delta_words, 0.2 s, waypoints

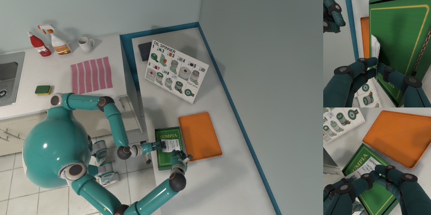R 53 998 242, 10 73 68, 72 42 -56, 0, tips 0 -5 145, 12 4 147, -12 5 146. L -39 1045 297, 80 54 28, -55 84 -5, 0, tips 0 7 144, 12 -7 146, -12 -6 146. Base. Camera 1164, -4 89 46, 100 4 0

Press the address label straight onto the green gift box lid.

R right 0t500502499i500498499m500499500 L down 13 tipaway 0t500495498i500505498m500506497 B500500500
